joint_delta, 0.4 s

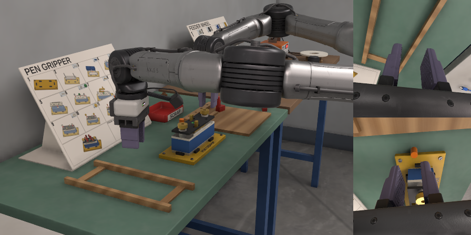R joints 100 48 -107 105 95 -79 -24, 519 -248 103, 0 0 -100, -98 20 0, 26. L joints 99 28 -104 71 101 -84 39, 644 187 138, 0 0 -100, 5 100 0, 31. Torso joints 286. Base. Camera 379 1118 518, 16 -93 -32, -99 -17 0

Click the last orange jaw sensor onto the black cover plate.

R461501491497465531467500 B500500500
